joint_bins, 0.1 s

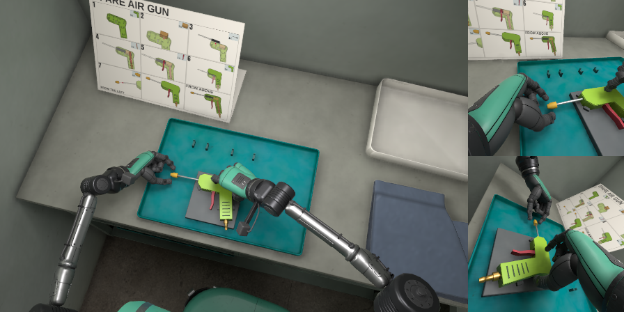R joints 62 10 -83 81 62 -38 -1, 441 199 63, 5 20 -98, 32 93 21, 36, tips 15 12 125, 15 83 125, 6 43 74, -10 40 66, -22 39 60. L joints -14 43 16 94 88 -51 -1, 438 371 34, 10 -66 -74, -99 -16 1, 14, tips 15 -26 124, 15 -68 126, 6 -43 70, -10 -41 61, -22 -40 56. Torso joints 328. Camera 159 75 1087, 35 12 -93, 33 -94 0

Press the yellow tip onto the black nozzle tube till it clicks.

125 129 129 125 142 134 106 97 128 128 128 128 128 128 128 128 128 128 128 128 128 128 128 124 130 132 129 129 125 125 40 128 128 128 128 128 128 128 128 128 128 128 129 128 128 129 128
